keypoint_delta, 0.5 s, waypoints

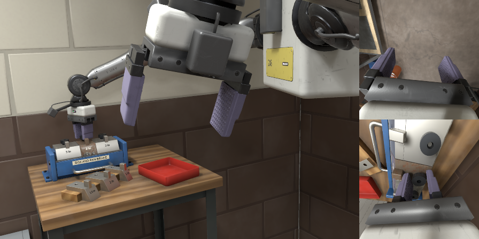R -344 252 1164, 0 100 0, -78 0 63, 32. L -5 61 361, -29 95 16, 92 23 31, 94. Base. Camera 371, -1 18 98, 100 5 0

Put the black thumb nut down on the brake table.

R500500500450501482551501519 L500500500 B500500500
